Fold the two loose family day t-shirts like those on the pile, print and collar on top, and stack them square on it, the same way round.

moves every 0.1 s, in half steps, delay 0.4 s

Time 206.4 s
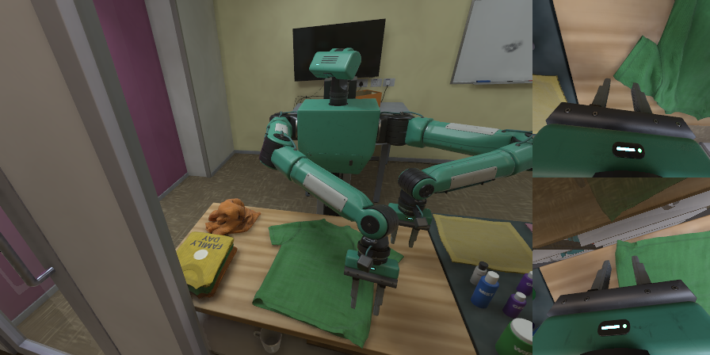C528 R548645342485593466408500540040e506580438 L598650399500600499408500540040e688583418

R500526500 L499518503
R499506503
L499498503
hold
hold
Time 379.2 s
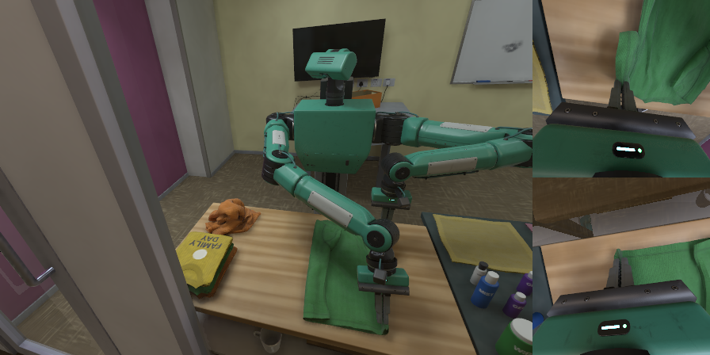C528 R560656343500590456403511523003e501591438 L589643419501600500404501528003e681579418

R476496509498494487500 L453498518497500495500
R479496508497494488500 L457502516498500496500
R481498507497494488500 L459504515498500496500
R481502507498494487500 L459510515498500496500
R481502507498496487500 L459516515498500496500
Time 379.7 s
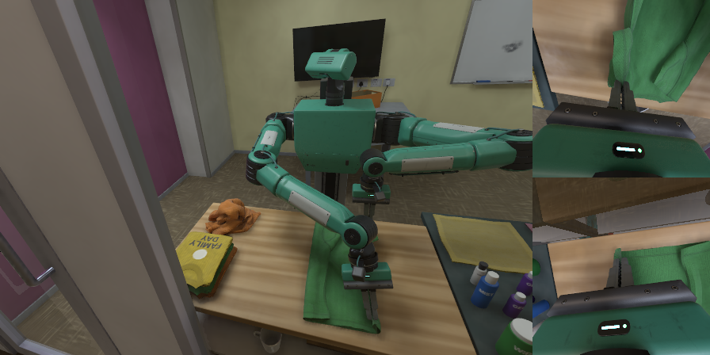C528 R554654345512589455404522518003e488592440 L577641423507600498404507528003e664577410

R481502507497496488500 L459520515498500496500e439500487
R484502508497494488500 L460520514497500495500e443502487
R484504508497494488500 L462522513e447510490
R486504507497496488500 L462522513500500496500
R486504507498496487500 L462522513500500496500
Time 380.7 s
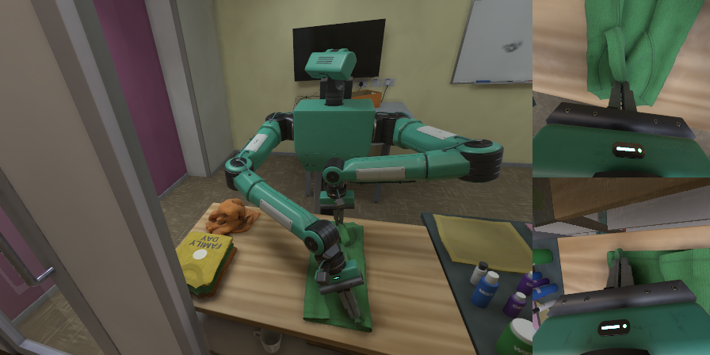C528 R545657348535582454410543508003e470600447 L555651430515599496405515528003e634580403

R493506503 L480514509
hold
hold
L503498501
hold
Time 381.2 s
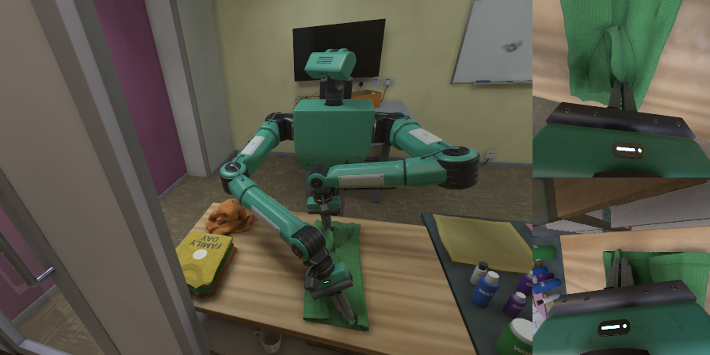C528 R542660348543578454414550504003e465605449 L546658432517598495406517528003e623584403

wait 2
L501500502
hold
L501500502499500498500
L501498502
hold
R502498504500500500510 L501498502500500500510
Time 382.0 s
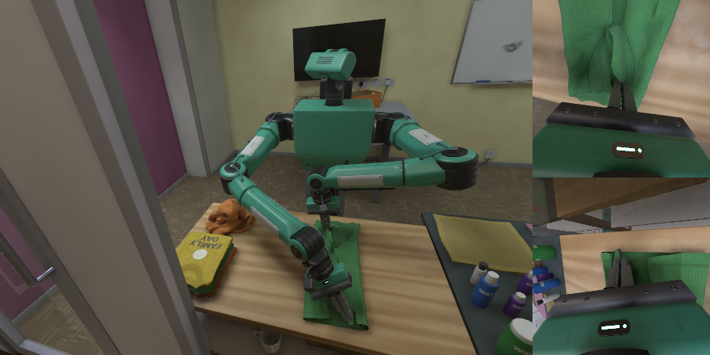C528 R542660348543578454414550504003e465605449 L547658432516599495406517528003e623584403

R502498504500500500506 L501498502500500500505
R501498502500500500503 L501498502500500500511
R499498503
R499498503502498499509 L501498502500500500507
R501496502
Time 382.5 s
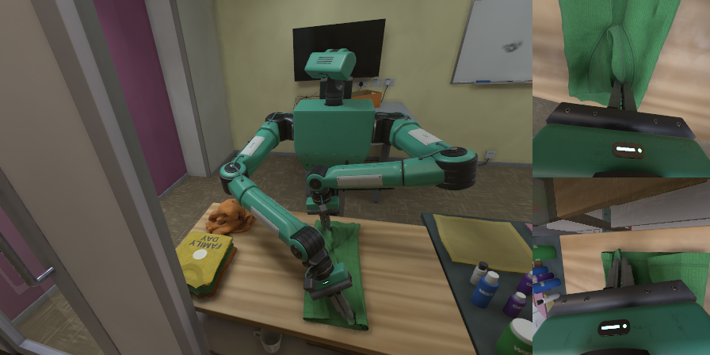C528 R542660348543578454414550504013e465605449 L547658432517598495406518528012e622583403

R495492504502502504500 L497488504499500503500
R486478509502504510500 L489472505500500504500
R476462511504506514500 L484458508502500504500
R469454515504506514500 L482450509502500504500
R465456519507510510505 L489454505501492506505
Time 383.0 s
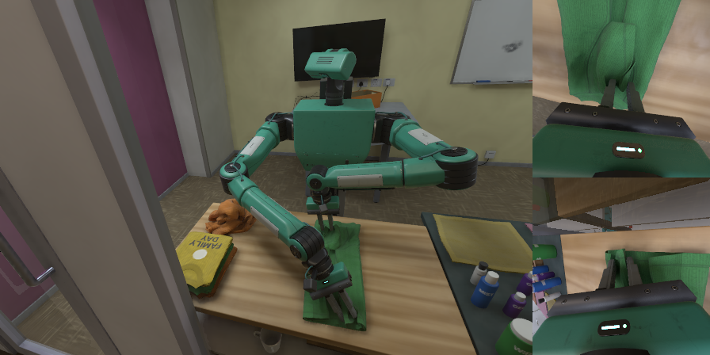C528 R542659348543578455414550504022e465604449 L547657433517598495406518528022e623583403

R465464525513520500500 L501468502502478508500
R470470534517526494503 L513478500504470509500
R472474544519528493500 L524482500505468511500
R473474555519526493500 L532482498503468512504
R473476566519526493500 L538484500502468510500
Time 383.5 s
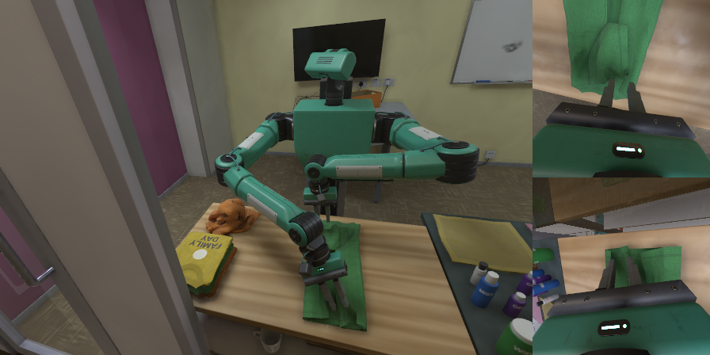C528 R534649352532584456410541514027e460594451 L543646434512599497404513524027e624578403

R475476574519528493504 L542486500504466509500e567496506
R478478579518528491500 L546486498504466509500
R481482582520528491500 L547486500503468512505
R485482585521528492500e461480534 L547490500503468512500
R490484587519526493505 L547492500504468509500
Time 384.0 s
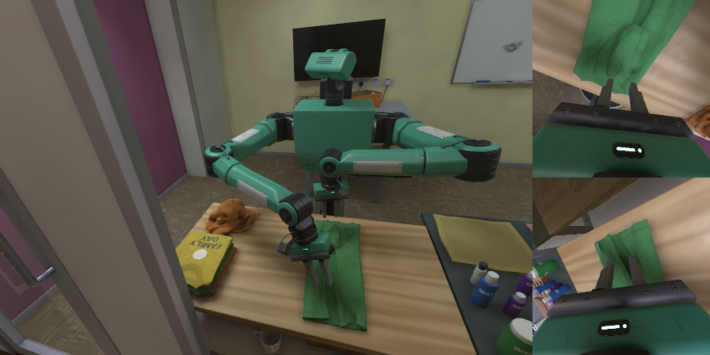C528 R527643366527589463421542544033e449588457 L551642433502600503400503494031e640578404

R496488586519526493500 L543492502504468509500
R501492581521528492500 L537494503504468509504
R507494576520528491500 L530496503502468510500
R513496574518528491504 L525498506504468509503
R518500571517530494500 L519500508507470506500
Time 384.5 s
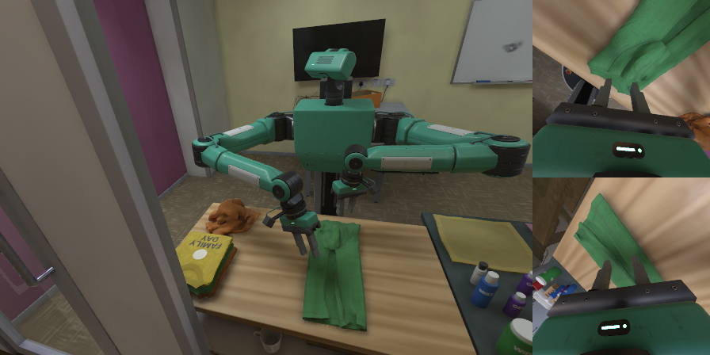C528 R522638389525593472439538570038e438583467 L564639433491599505407494463036e661579408

R520502570517532494503e494494507 L518502509508470503500
R522504569516532492500e494494507 L518506509508470503500
R523508571516532492500e494500507 L516508510509472505504
R524512575514532493500e494502507 L516510510509472505500
R525512577515532495504 L516512510508470503503
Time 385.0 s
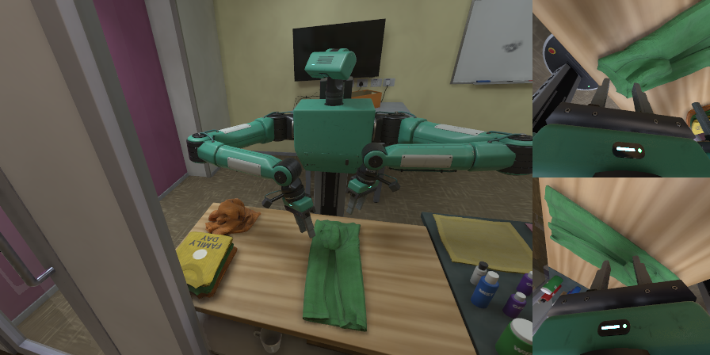C528 R525638409525595480464528589045e434581472 L571639434482598506423490437043e673582413

R527512576517532494500 L515512513508470503500
R530518577516532492503 L513516514511472504500
R532522578516532492500 L510518513511472504500e522508514
R535524579516532492500 L509522514508470503504e516510510
R536526580514532493500 L507522514508470503500
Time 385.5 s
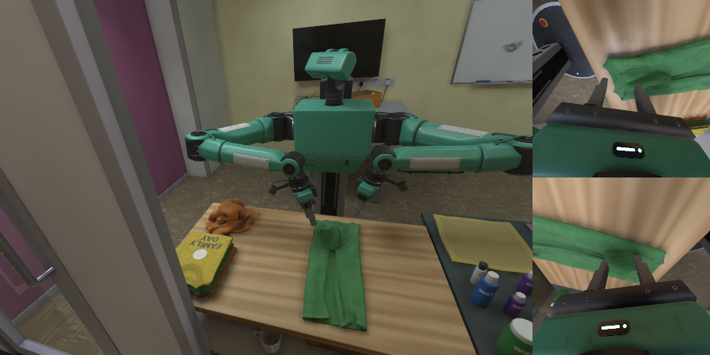C528 R532641428526595486495516599049e433582473 L575642436476597508445493417050e681585417

R529518561511524495500 L506516513506478504500
R514508529507512497500 L503508507503490501500
R503500507502504499503
hold
L499498503
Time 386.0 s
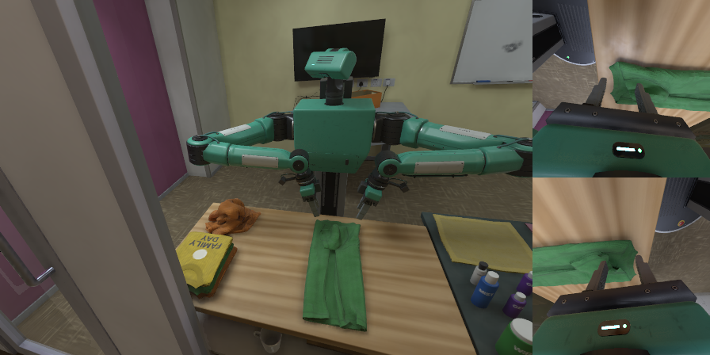C528 R541647449529595491525502597052e434586471 L578648439471595509469500405054e686589421

hold
hold
hold
R502522499 L495520503
R503544496 L491544504
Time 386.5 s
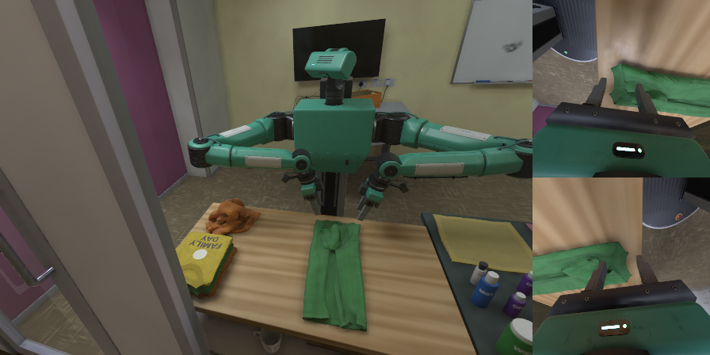C528 R542648451530595491529500596055e435587471 L578648440471595509472500404054e686589421

R504554494e506526493 L490552502
R504548494e507522492 L490546502e490526494
R502528499e505518496 L495528504e494510496
hold
hold
hold
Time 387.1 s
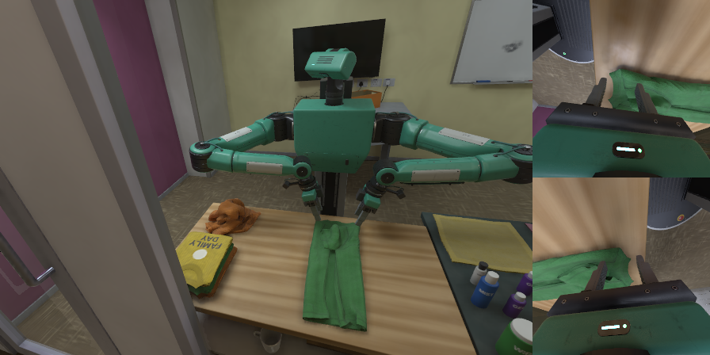C528 R543657449530595491528500596055e436592469 L576658440471595509472500404054e683595419

hold
hold
R500498500
L499500503
hold
hold
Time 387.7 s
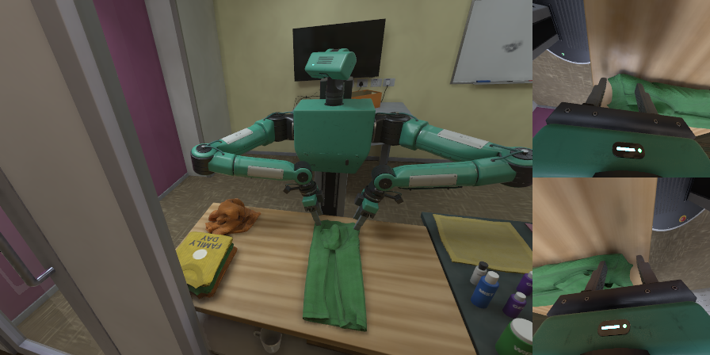C528 R543659449530595491529500596055e436593469 L576660440471595509472500404054e683595419

hold
R501502502 L499502503
R501510502 L499508503
R501512502 L498510501
R501508502 L498506501
R501504502 L499504503
R501504502 L499504503
L499504503
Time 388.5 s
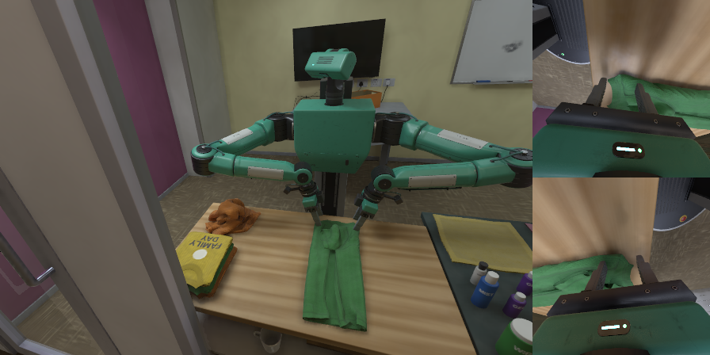C528 R543661449530595491528500596055e436594469 L576661440471595509472500404054e682596419

R501504502 L499504503
hold
L499502503
hold
L499504503
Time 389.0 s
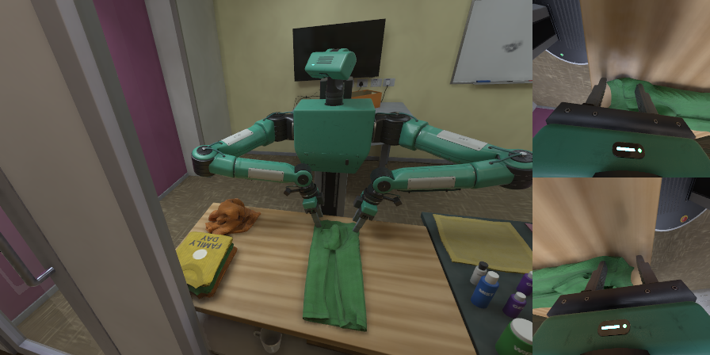C528 R543662449530595491529500596055e437595469 L575663440471595509472500404054e682597419

R500502500503498501493 L498504501500500500495
R501502497 L497502499
R501504497502500499495 L496502497503500501493
R498502496 L498502496
R498502496500500500494 L498502496502500499494
R497504495 L497504495
R498504496502500499494 L498504496500500500495
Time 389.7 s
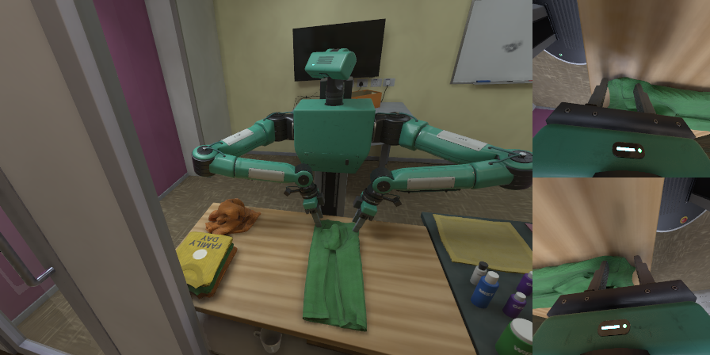C528 R543662448529595491528500596043e437595469 L575663440470595508472499404042e682597419

R497502495 L497502495
R498504496500500500494 L498504496500500500494
R499504494500500500500 L497504495
R498504496502500499495 L497502495502500499494
R497504495 L497504495
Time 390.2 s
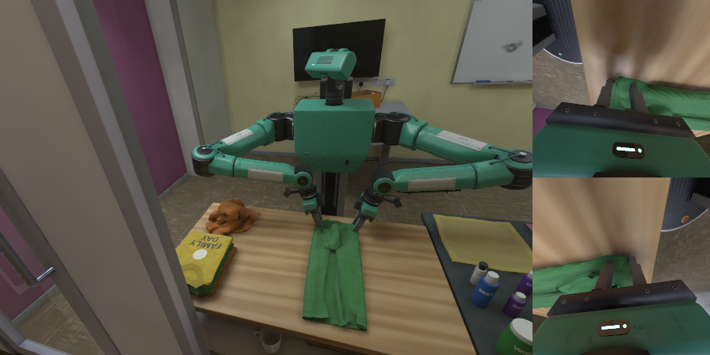C528 R542662447530595491528500596030e437595469 L575663438470595508472499404031e682597419

R498504496500500500494 L498504496500500500494
R499504494 L497504495
R498504496501500502494 L498504496502500499493
R497504495501500502494 L497504495502500499493
R497504495 L497504495
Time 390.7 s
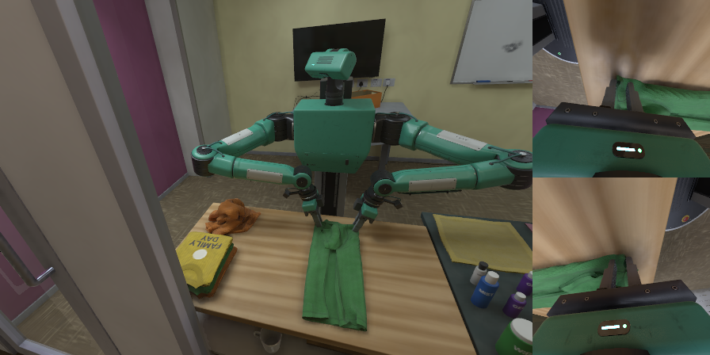C528 R542662445530595491528500596013e436595469 L574663436470595508472499404013e682597418

R497504495 L497502495
R498504496 L498504496
R499504498
hold
hold
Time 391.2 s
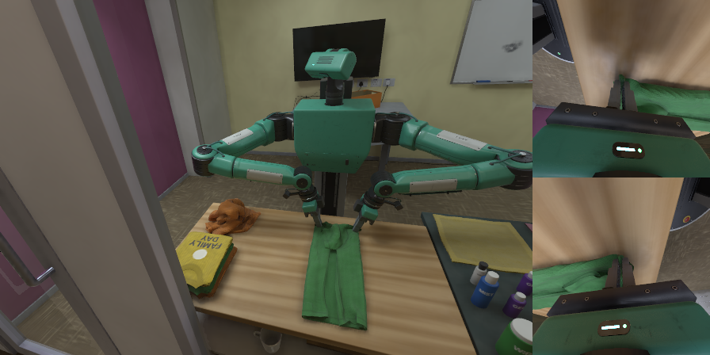C528 R542662443529595491528500596006e437595469 L574663435470595509472500404005e681597418

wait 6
R502502508 L501500506
R502498514 L504496514499500498500
R503496521499502498500 L506494517
R504494522 L505492520
R506492526 L507492523
R507494528 L508494527
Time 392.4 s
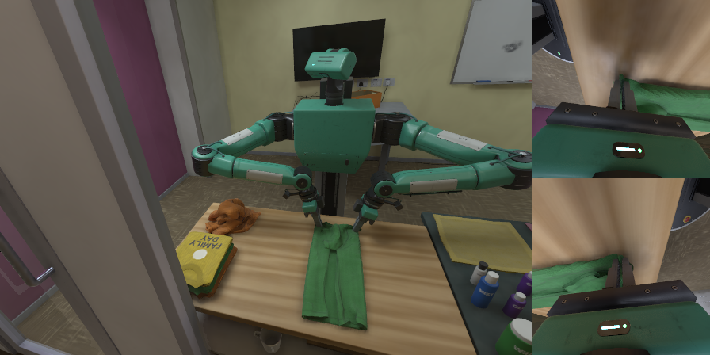C528 R542662444529595491528500596006e437595469 L574662436471595509472500404005e681597418

R509496529 L507496530
R508496527 L507496528
R506494522 L506494522
R503492516 L505492515
R501484506 L501484506
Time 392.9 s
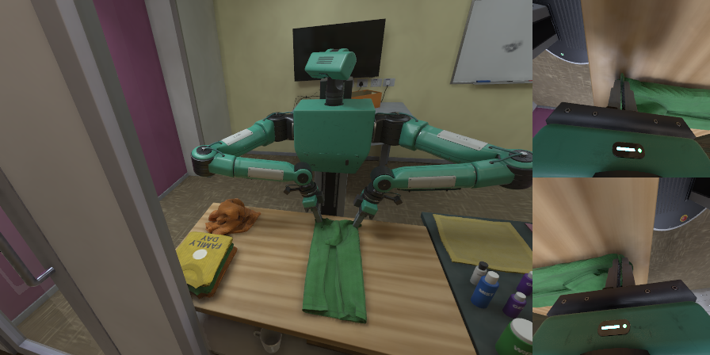C528 R544660451530595491529500596005e437595469 L576661442471595509472500404004e682597419

R497474495 L498474496
R495462485e493472503 L494462487
R492454479e495464504 L492454479e498468496
R491452476e494466505 L491452476e498478496
R491454471e494470507 L491452471e499472498
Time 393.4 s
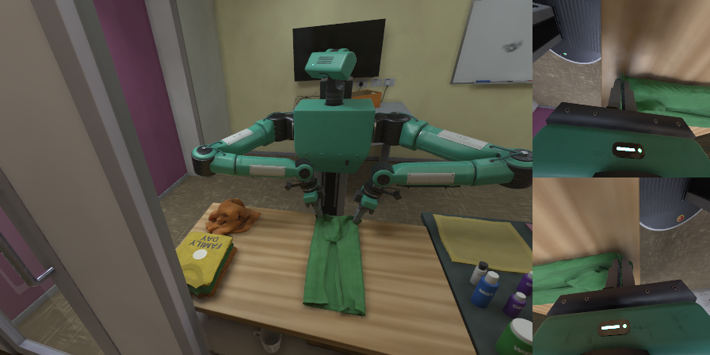C528 R544656452530595491529500596005e437593469 L576656444471595509472500404004e683595419

R491458467 L490456469
R489460463 L487458464
R487462458 L487462458
R487464453 L487464453
R486468451 L486468451
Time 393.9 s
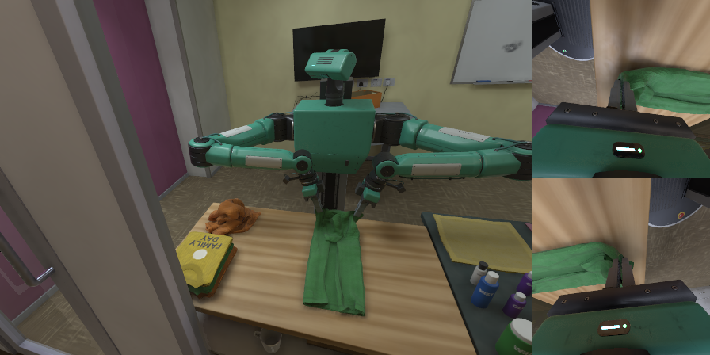C528 R542645445530595491529500596005e435585470 L574645437471595509472500404004e682588418

R485474450 L485474450498500501500
R483480446500500500500 L483478446
R482484444e506494493 L484482443e481490492
R483488441e507492492 L483486441
R483488441e512502488 L483488441
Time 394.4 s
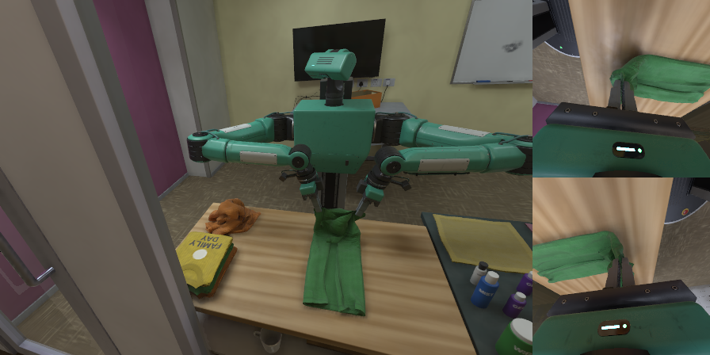C528 R538636432530595491529500596005e435581470 L570636423471595509472500404004e680584417

R483492441e510506489 L483492441
R483494441e510504489 L482494444
R483498446e510508489 L484498448
R486502451e510508489 L485500450
R487506453e512506488 L487506453
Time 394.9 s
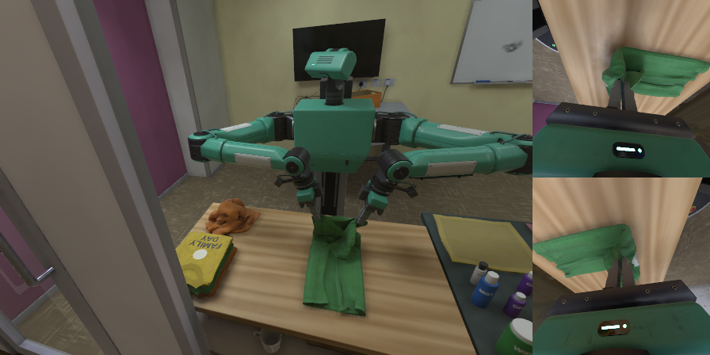C528 R533632415530595492529499596005e438580468 L566633407471595509472500404004e674582414

R487510453 L488508455
R485512454 L488512455
R486514456 L488514455
R488516457 L486516456
R488518457 L486516456
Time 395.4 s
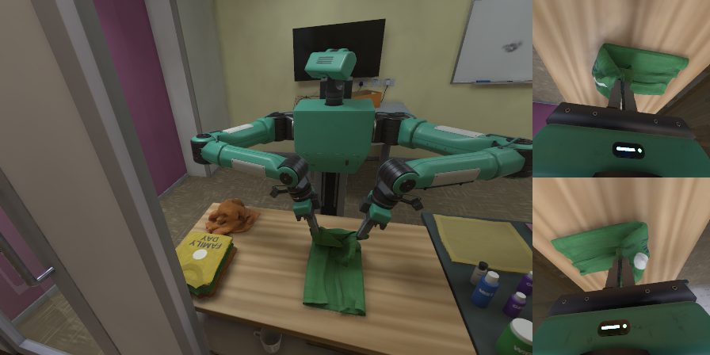C528 R529634401530595492529499596005e441582465 L562634393471595509471500404004e668584411

R485522454 L487520453
R487526453 L487524453
R487530453 L486530451
R487532453 L487534453
R487534458 L489534459
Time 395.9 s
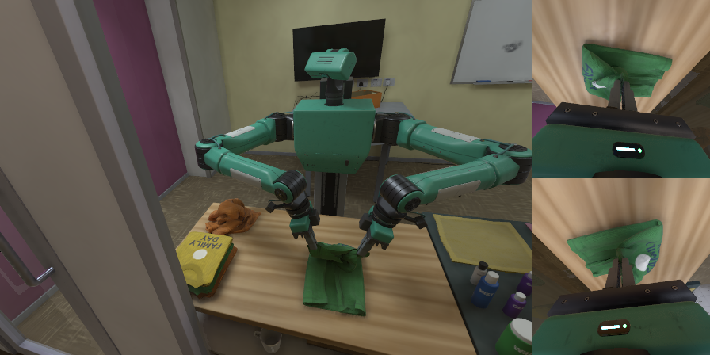C528 R526639388530595492529499596005e445586461 L558639379471595509471500404004e662587408

R490532465 L490530465
R492526473 L492526473
R493522481 L494520478e478508495
R494520483 L496518482e480506496
R495518485 L495518485
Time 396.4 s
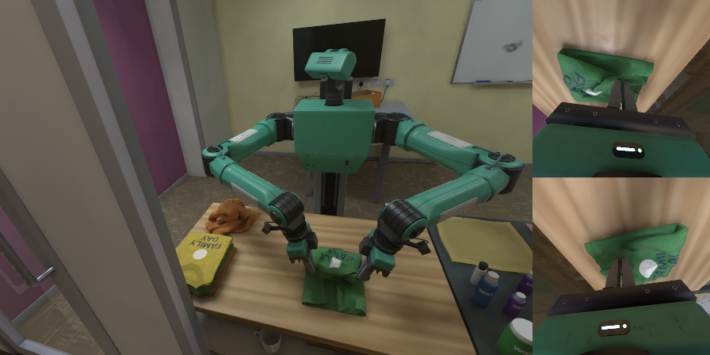C528 R522649375530595492529499596005e451591456 L554649366470595509471500404004e654592406

R498516490 L498518490
R497512495 L499512494
R499506498 L499506498
L500500500
hold
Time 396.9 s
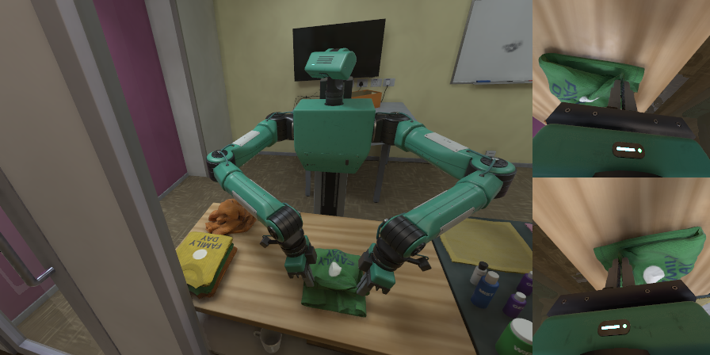C528 R521655370530595492529499596005e455594454 L553655362470595509471500404004e650594405

hold
hold
hold
L499496503
hold
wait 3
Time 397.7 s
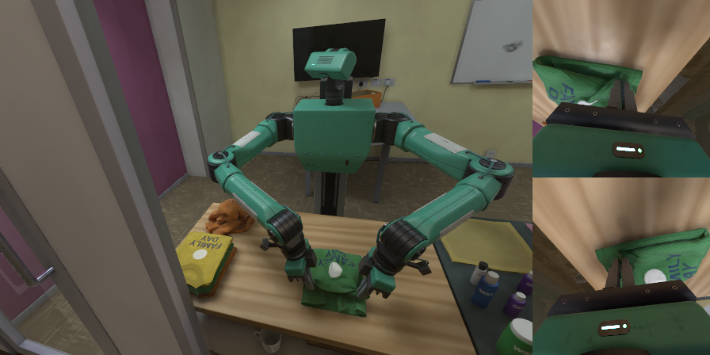C528 R521655370530595492529499596005e455595454 L553655361470595509472500404004e649595405

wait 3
R498500501
R497502499 L497500499
R496502497 L496504495
R495502498 L496504497
R495502498498498501504 L497502499500500500504
hold
R501498502498500501506 L500500500500500500508
L501498502
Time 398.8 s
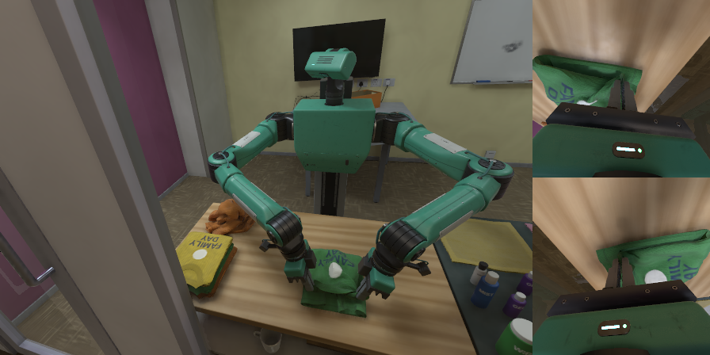C528 R520656369530595492529499596005e456595454 L552656361470595509472500404004e648595405

R499498503500500500507 L499498503500500500507
R499498503
hold
R499498498 L499498498
R498496492 L499498494
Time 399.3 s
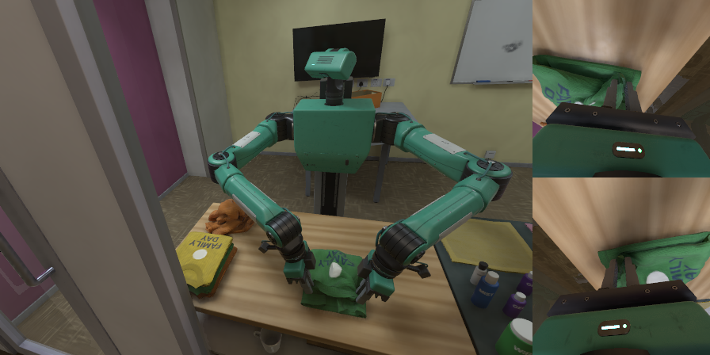C528 R520656369529595491528501596022e455595454 L552656360470595509472500404022e648595405

R496496486 L496496486
R493496481 L493496481
R493498477 L492496477
R493498475 L492496477
R495496485 L495496485
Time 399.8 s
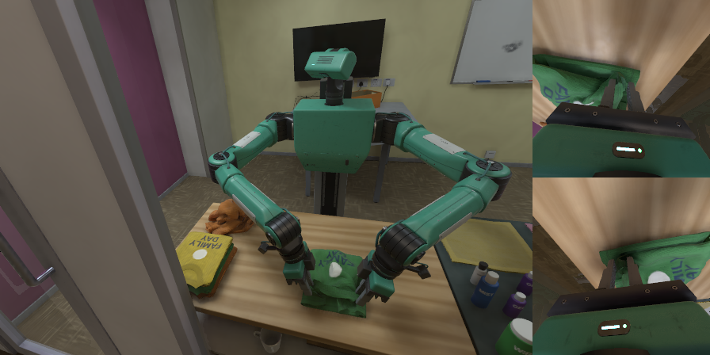C528 R519656368530595491528500596022e457596453 L552656359470595509471500404022e646595405

hold
hold
hold
hold
hold
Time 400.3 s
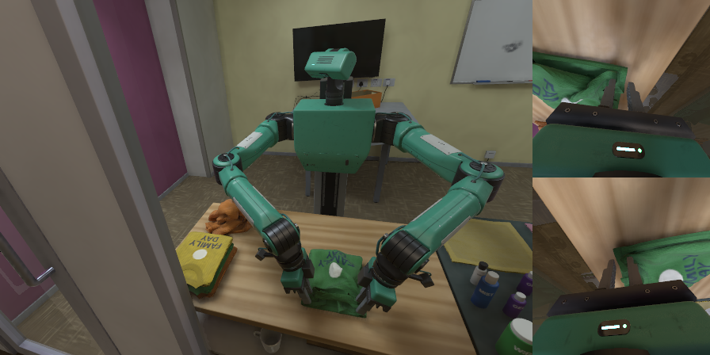C528 R518656362529595491528500596022e461596451 L550656353470595509471500404022e642595404

hold
R499478503 L501478502
R499456503 L501456502
R499446503499502498500 L499446503
R500450504499502498504 L500450504499500498504
R499452507500500500500 L503452505
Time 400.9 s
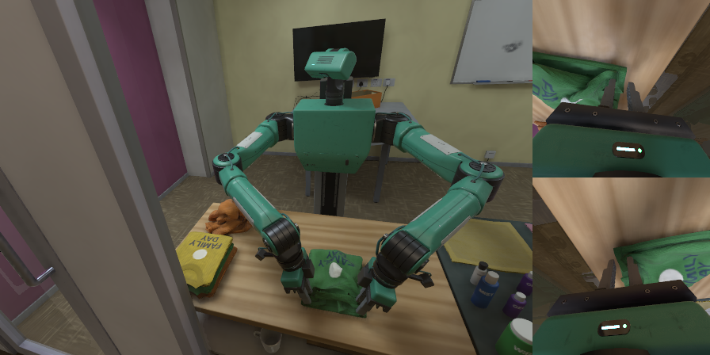C528 R518654362529595491528500596022e460595451 L550654353470595509472500404022e642595404

R499452512500500500505 L506452508500500500504
R500452518500500500500 L509452514
R499454521 L510454517
R498472514 L509472514
hold
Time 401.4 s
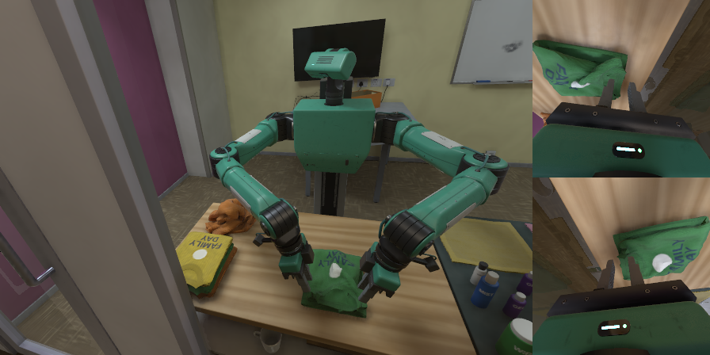C528 R517641363530595491529500596031e458589452 L551641354471595509472500404030e643588404

R501500502
hold
R500498504500498500500 L501498502500502500500
R494498510496486502500 L511498504496514502500
R484498514493474503504 L519498502490526502504
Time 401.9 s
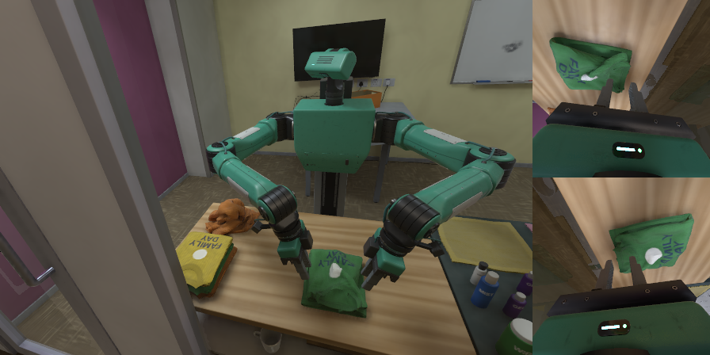C528 R517635365530595491529500596031e456586453 L552635356471595509472500404030e646586404

R483500515491468504500 L521498503490532502500
R484500517490466502500 L520500504490532502500
R487502515490466502500 L518502505490532502500
R489502514489468505504e492498506 L515502504490532502504
R491502513489468505500 L513502505490532502500e505498502
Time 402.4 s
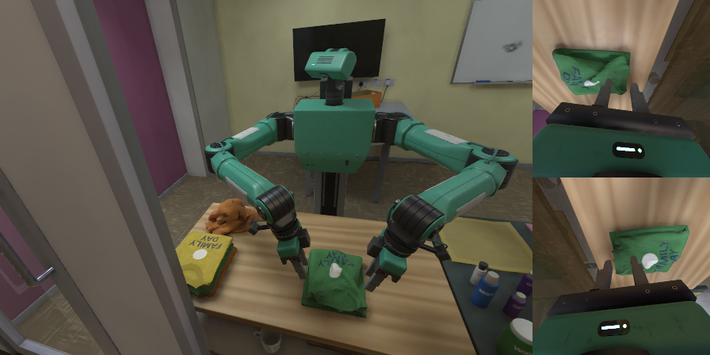C528 R515635368529595491513505599035e454586454 L555635356471595509456495410034e649587405

R492502511490468502500 L512502506489534501500e503498501
R493504508490468502500 L509502505489534501500
R493504508491468504504 L508504503490532502504
R496504506491466504500 L505504502490532502500
R500504504491466504500 L504504503490532502500
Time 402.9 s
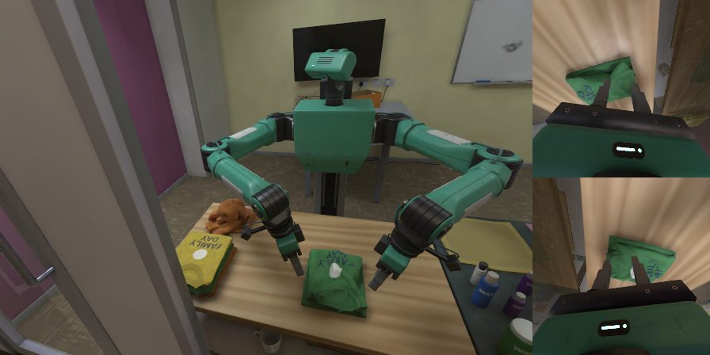C528 R512636371529595491481514597039e450587457 L560636357471595509431486429038e652587406

R502506504491468504500 L499504503490532502500
R504506503491468504503 L497506504489532501503
R507508501491468504500 L493508503489532501500
R509510500493468503500 L491508504491532500500
R511512499493468503500 L489510505491532500500
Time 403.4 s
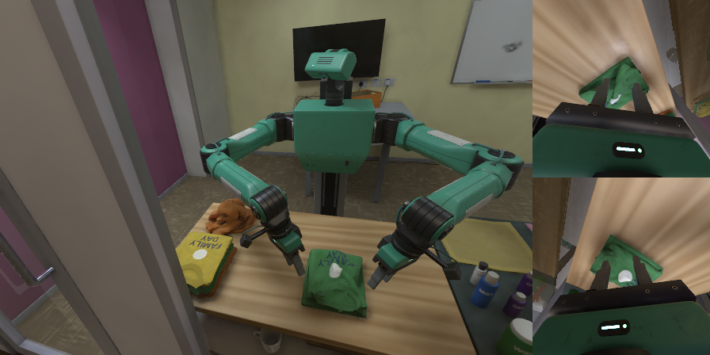C528 R511638371528596492451521585043e450588457 L561638357472596509413478455042e653589406

R514512498491468504503 L487512506489532501503
R516512497491466504500 L486514507489532501500
R514514498491466504500 L486516507491532500500
R514516498491468504500 L487516506491534500500
R515518499491468504504 L487516506489534501504
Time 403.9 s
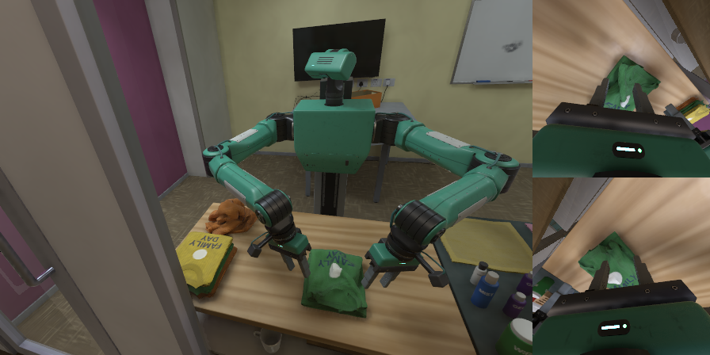C528 R514641371526596493427524564049e452590455 L558641357474596508404475486048e650590405

R513518500492468506500 L487516506489532501500
R509516500492470506500 L490518507491530500500
R507518501495482503500 L494520505496518500500
R507520501 L495522503498506501500
R506524499 L495524503
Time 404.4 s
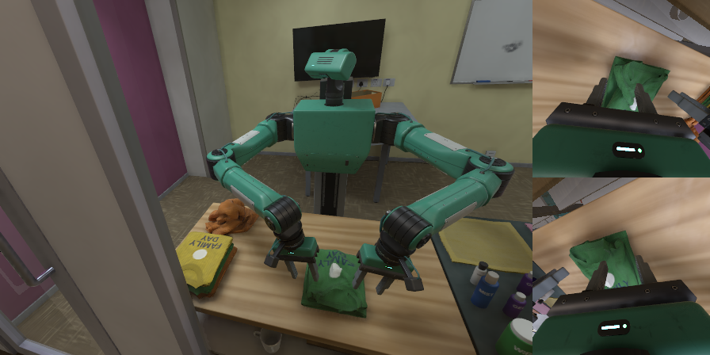C528 R518646370524597494410525536053e456593453 L554646359476597507405475519052e647593405

R504526500500500500500 L493526503
R503526501 L495528504
R503524501 L495526504
R504514503 L497514504
hold
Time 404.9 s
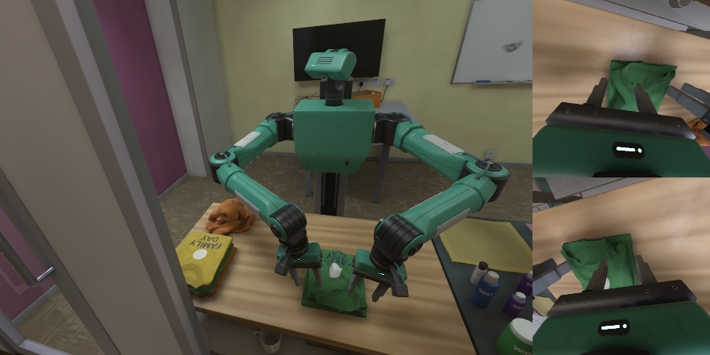C528 R520653369523597494407524527053e458596452 L553653359476597507407475528052e645596405

hold
hold
R498500501 L501500502
R501512502 L501512502
R503524501 L498524501
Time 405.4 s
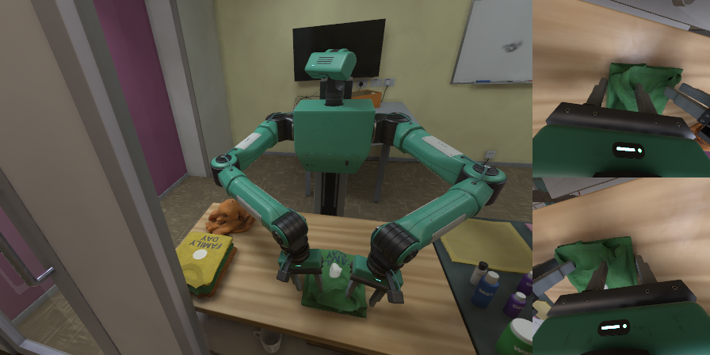C528 R520656369523597494407524528053e458598452 L552657359476597507407475528052e645598405

R503522501 L496522502
R501510502 L499512503
R502504504 L499504503
R502504504 L499504503
R502508504 L499506503
L499506503
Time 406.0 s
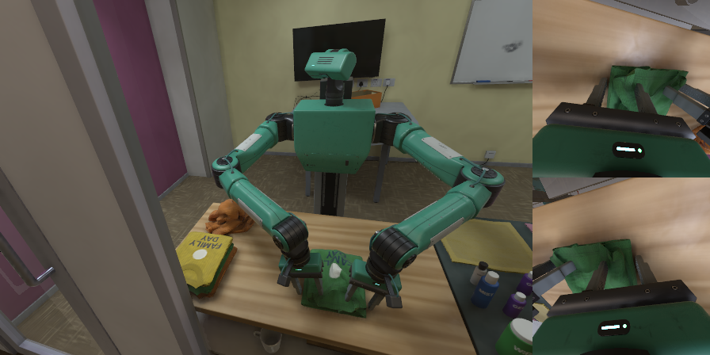C528 R520661369523597494407524527053e459600452 L552661359476597507407475528052e644601405

L499508503
hold
L499506503
R504506503501500497495 L499506503500500500496
hold
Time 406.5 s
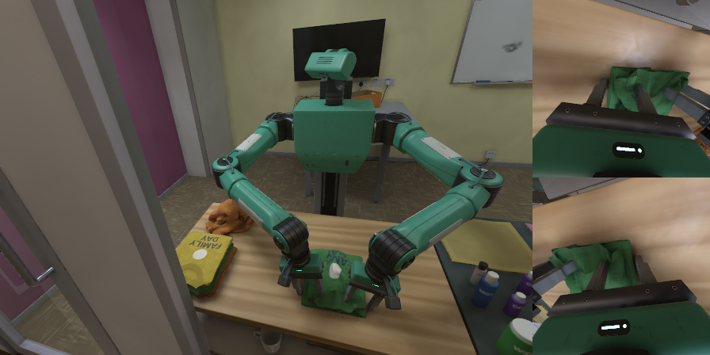C528 R520661369522597493407524527052e459600452 L551662359477597507407476528052e644601405

L497504504
hold
R503506501499500498496 L497504504501500502495
hold
R503504501502500499495 L497504504501500502495
hold
